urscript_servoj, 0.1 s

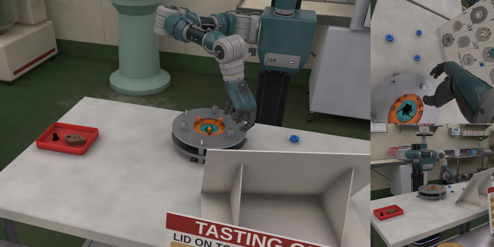R joints 107 40 -100 94 106 -73 -8, 536 -91 144, -18 -28 -94, 46 82 -33, 58, tips 15 10 125, 23 84 126, 6 82 125, -10 40 66, -22 39 60. Torso joints 631. Base. Camera 1509 13 718, -82 -22 -52, -27 96 2
servoj([1.8732, 0.6992, -1.7509, 1.6370, 1.8538, -1.2710, -0.1416])
rq_move(100)
set_thumb([0.015, 0.010, 0.125])
set_index([0.023, 0.084, 0.126])
set_middle([0.006, 0.082, 0.125])
set_ring([-0.010, 0.040, 0.066])
set_little([-0.022, 0.039, 0.060])
set_torso([0.631])
set_base([0.000, 0.000, 0.0000])

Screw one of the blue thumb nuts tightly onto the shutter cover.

rq_move(85)
set_thumb([0.015, -0.007, 0.124])
set_index([0.017, 0.101, 0.126])
set_middle([0.005, 0.046, 0.093])
set_little([-0.021, 0.039, 0.059])
